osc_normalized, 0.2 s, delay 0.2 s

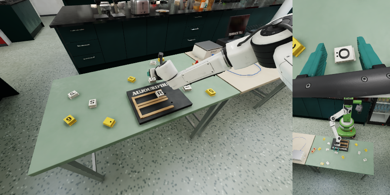R 1024 -182 73, 78 -18 -60, -23 -97 0, 60. Base. Head -29 47. Camera 512 156 493, 60 -33 -73, -48 -87 0

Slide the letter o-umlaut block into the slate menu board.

[0.000, 0.000, 0.000, 0.000, 0.000, 0.000, -0.27, 0.000, 0.000, 0.000, 0.000, 0.000]
